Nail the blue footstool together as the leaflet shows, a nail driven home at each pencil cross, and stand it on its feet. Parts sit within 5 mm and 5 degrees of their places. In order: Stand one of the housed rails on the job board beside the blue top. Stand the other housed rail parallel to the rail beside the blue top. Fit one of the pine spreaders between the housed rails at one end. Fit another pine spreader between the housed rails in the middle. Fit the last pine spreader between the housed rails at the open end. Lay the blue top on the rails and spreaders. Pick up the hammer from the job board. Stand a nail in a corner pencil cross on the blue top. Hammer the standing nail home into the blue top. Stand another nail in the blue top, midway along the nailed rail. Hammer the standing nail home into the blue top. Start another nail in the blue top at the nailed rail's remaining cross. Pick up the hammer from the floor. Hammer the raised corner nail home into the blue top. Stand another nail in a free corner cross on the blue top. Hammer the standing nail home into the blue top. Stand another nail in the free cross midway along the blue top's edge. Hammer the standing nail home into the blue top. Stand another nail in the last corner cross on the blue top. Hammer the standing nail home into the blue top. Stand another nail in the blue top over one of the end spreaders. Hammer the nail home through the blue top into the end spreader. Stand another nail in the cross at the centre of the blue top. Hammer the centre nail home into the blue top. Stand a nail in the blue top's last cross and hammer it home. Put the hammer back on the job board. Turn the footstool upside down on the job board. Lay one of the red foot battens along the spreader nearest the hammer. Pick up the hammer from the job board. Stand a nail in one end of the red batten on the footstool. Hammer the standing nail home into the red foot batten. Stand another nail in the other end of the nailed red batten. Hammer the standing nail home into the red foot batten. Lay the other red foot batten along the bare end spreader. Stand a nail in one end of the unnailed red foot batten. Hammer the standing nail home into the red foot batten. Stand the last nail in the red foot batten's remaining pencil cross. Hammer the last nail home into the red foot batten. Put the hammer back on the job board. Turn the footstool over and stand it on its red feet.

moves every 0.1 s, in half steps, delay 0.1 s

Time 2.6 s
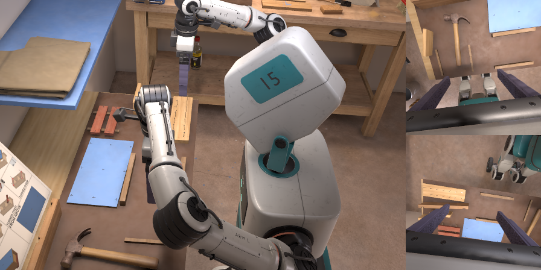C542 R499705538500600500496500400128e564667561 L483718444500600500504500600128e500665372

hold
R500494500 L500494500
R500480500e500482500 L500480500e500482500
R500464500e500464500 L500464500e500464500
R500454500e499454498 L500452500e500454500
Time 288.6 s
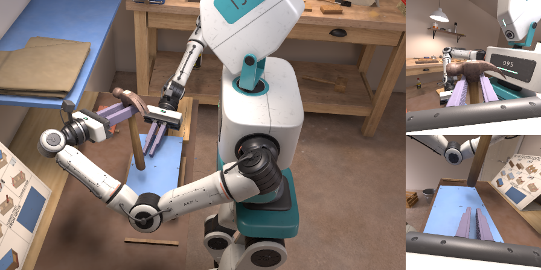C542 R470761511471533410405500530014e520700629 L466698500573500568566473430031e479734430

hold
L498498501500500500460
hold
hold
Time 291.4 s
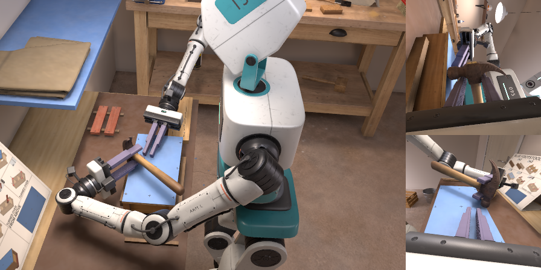C542 R471761511471533410405500530014e520700629 L467743502571482568485402489030e488747428

L499446492513502502500
L507634517454500500500
L510728526424500499500
L503546503487500498500e501500496
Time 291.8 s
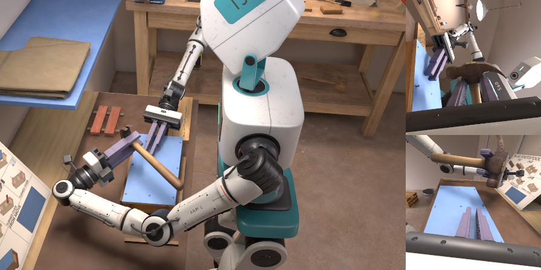C542 R470761511471533410405500531014e520700629 L467747502572487568486401495031e487747429

L493352485544500501500e498496492
L488334481554500500500
L499444490515502501500
L507634517454500500500
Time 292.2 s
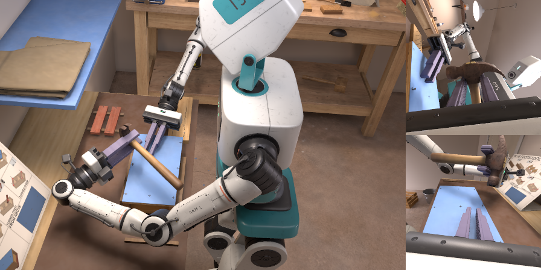C542 R470761511471533410405500530014e521700629 L466727500572472563487405472031e487746428

L510728526422500500500
L503546503485500499500e503500495
L495352483546500500500e500496494
L488334481556500499500
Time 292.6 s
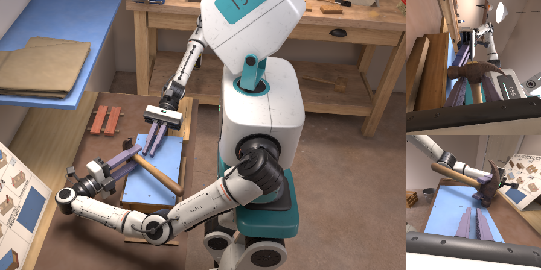C542 R471761511471533410405500530014e520700629 L467743501572483568486402490030e488747428

L498446492515500501500
L507632517454500500500
L510728526422500500500
L503546503485500499500e501502496
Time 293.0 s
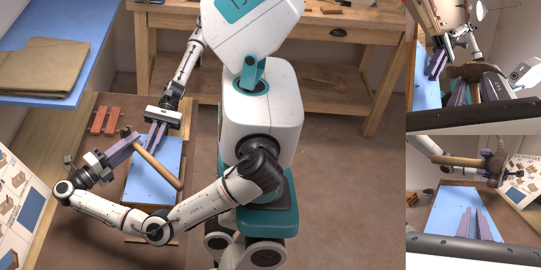C542 R470761511471533410405500531014e520700629 L467747502572487568486401495031e487746429

L493352483546500500500e498498494
L488334481556500499500e497498503
L499444490515502501500
L509632516454500500500
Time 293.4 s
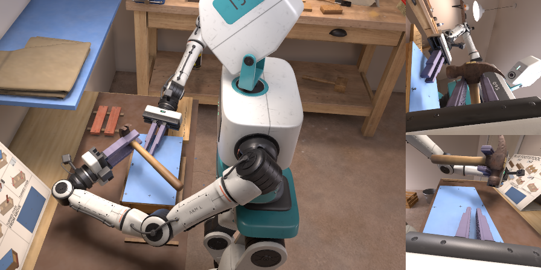C542 R470761511471533410405500531014e520700629 L466727500572472563487405473031e487746428

L510728526422500500500
L501546504485500499500e501502496
L493352483546498500500e498500494
L488334481556500499500e496498501
